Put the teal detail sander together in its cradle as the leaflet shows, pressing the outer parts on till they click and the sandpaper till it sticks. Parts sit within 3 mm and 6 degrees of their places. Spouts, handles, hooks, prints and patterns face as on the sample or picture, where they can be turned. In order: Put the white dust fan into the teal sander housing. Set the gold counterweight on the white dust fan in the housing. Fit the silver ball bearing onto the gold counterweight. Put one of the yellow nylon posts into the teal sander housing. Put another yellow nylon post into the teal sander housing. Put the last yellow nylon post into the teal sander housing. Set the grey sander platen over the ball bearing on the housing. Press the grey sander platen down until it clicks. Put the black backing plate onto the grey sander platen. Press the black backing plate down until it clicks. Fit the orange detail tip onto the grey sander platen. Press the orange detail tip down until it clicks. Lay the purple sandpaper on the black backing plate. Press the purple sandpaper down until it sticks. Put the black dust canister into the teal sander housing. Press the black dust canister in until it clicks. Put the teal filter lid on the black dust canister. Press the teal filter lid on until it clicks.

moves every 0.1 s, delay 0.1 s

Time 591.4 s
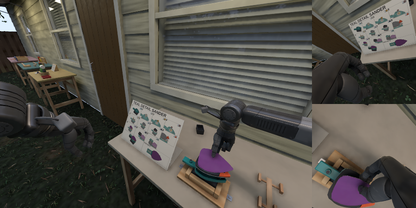C528 R568616346465583456552556564000t514541623i524552625m506555623r490543556l478542551e619553286 L447576319500600500483500401019t515470624i524437625m507436625r490459566l479461560e373549263

hold
R501501500
hold
hold
hold
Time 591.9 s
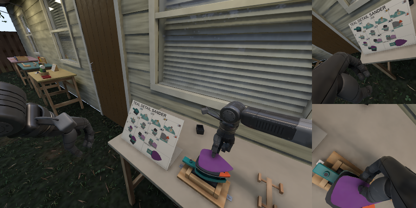C528 R569618347465583457552556564000t514541623i524552625m506556623r490543556l478542551e619554287 L447576319500600500483500401019t515470624i524437625m507436625r490459566l479461560e373549263

R500499499500504500500
R501499498500507500500
R502499497500510500500
R502499496500511500500e503495497
R502499496500511500500e503495495
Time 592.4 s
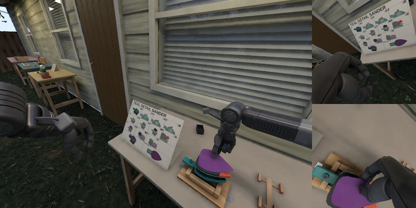C528 R570618346460583460559556558000t514541623i524552625m506556623r490543556l478542551e620554286 L447576319500600500483500401019t515470624i524437625m507436625r490459566l479461560e373549263

R502498497500509500500e502497498
hold
hold
hold
Rt501505499i499497499
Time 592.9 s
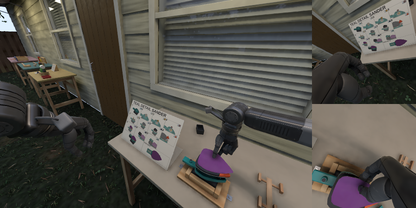C528 R570618346456583465564556552000t514541623i524552625m506556623r490543556l478542551e620553285 L447576319500600500483500401019t515470624i524437625m507436625r490459566l479461560e373549263

Rt500502500i500499500m500499500
Rt500499500i500501500m500501500
Ri500501500m500502500
Rt500498500i500502500m500502500
Rt500497500i500502500m500502500
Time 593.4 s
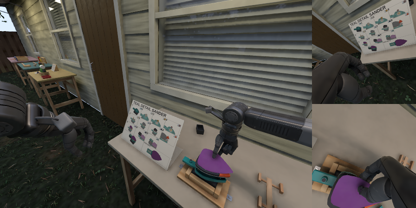C528 R570618346456583464564556552001t514539624i524554626m506558623r490543556l478542551e620553285 L447576319500600500483500401019t515470624i524437625m507436625r490459566l479461560e373549263

Rt500493500i500507500m500506500r500499501l500499501
Rt501487500i500515500m500513501r500499502l500500503
Rt501485501i500516500m500515502r500498506l500499503
Rm500510502r500499504l501498506
Rm500503501r500499506
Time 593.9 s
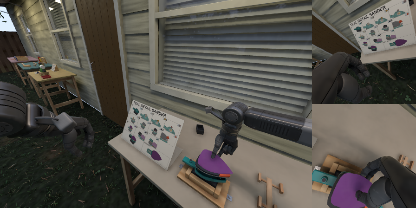C528 R570618346456583464564556552030t515525624i524569625m506572625r490541560l478541554e620553285 L447576319500600500483500401019t515470624i524437625m507436625r490459566l479461560e373549263

Rt500498500m500499500r500499505l500500503
Rl500500502
hold
Rr500500501
Rl501500501
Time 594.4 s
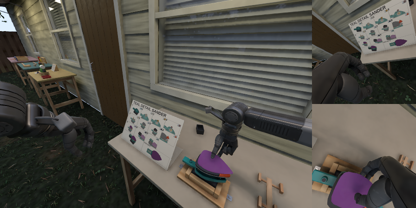C528 R570618346456583464564556552035t515522625i524572625m506572625r490540566l478539559e620553285 L447576319500600500483500401019t515470624i524437625m507436625r490459566l479461560e373549263

hold
R501501501
R502503502
R503505503
R503505503
R503506503
R503506502
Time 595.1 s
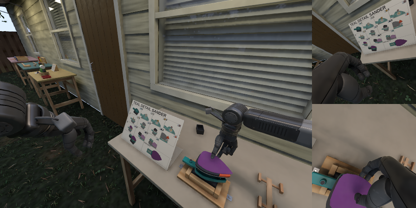C528 R571620347456583464564556552035t515522625i524572625m506572625r490540566l479539559e620554286 L447576319500600500483500401019t515470624i524437625m507436625r490459566l479461560e373549263

R503507502
R504506504501500500500
R506503507502499499500
R508499509503498497500
R505496504507495493500
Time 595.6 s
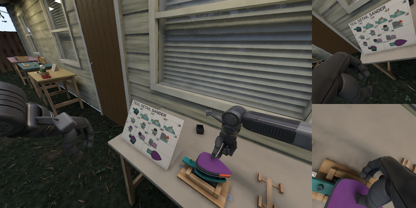C528 R573623350457583465564555553035t515522625i524572625m506572625r490540566l479539559e619556286 L447576319500600500483500401019t515470624i524437625m507436625r490459566l479461560e373549263

R501495498510491490500
R498495494512490489500
R498496493511491489500
R499496494509492490500
R499497496507494493500
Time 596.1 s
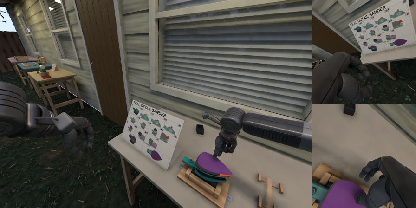C528 R575622350475594475563535569035t515522625i524572625m506572625r490540566l479539559e621553284 L447576319500600500483500401019t515470624i524437625m507436625r490459566l479461560e373549263

R500498498504497496500
R500499499
hold
hold
R502494492500499500500
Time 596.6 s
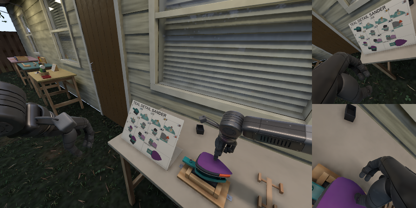C528 R575621349483597480562526574035t515522625i524572625m506572625r490540566l479539559e621553284 L447576319500600500483500401019t515470624i524437625m507436625r490459566l479461560e373549263

R504490484
R505491480
R505496480
R503503487
R501508494e502500497
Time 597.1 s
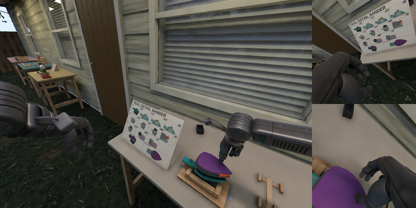C528 R577619341484597480561526575035t515522625i524572625m506572625r490540566l479539559e626553278 L447576319500600500483500401019t515470624i524437625m507436625r490459566l479461560e373549264

R499508498
R497503499
R496500498
R496500497
R496499497
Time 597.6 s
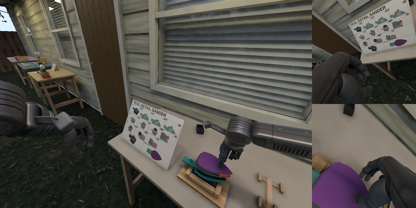C528 R576621340484597480561526575035t515522625i524572625m506572625r490540566l479539559e626552278 L447576319500600500483500401019t515470624i524437625m507436625r490459566l479461560e373549263

R496499497
R496499498
R496499498
R496499497
R496499497
